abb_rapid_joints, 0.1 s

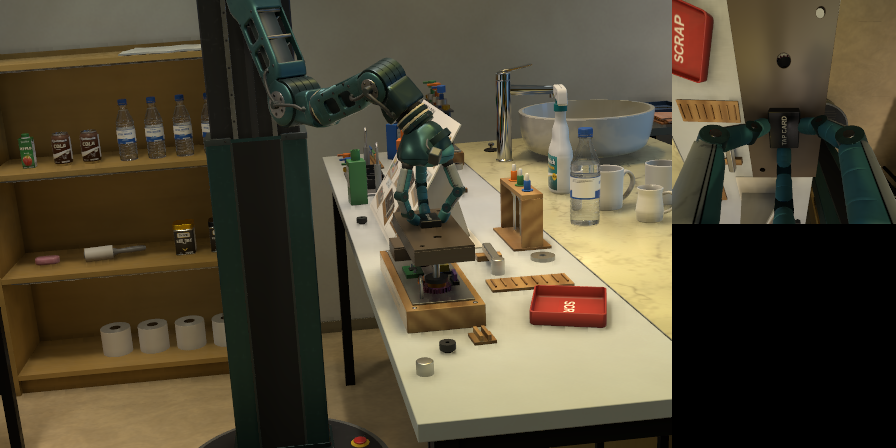R joints -34 22 86 18 -73 154, 464 296 978, 0 0 -100, -49 -87 0, 34, tips 0 -26 151, 23 13 152, -20 11 152. Torso joints 827. Base. Camera 1933 43 1373, -96 6 -26, 8 99 -7
MoveAbsJ [-33.8,22.2,86.3,17.7,-72.6,153.7], vmax, fine, tool0;
g_MoveTo 34.0;
Set_thumb [0.0,-26.5,151.4];
Set_index [23.2,13.4,151.6];
Set_middle [-19.6,11.3,151.6];
Set_torso [827.5];
Set_base [0.0,0.0,0.0];

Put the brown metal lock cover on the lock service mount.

MoveAbsJ [-34.8,20.8,87.1,16.6,-71.4,154.7], vmax, fine, tool0;
g_MoveTo 18.6;
Set_thumb [1.0,-5.3,142.2];
Set_index [1.3,-10.6,134.8];
Set_middle [-6.6,6.3,146.4];
Set_base [0.2,0.0,0.0];
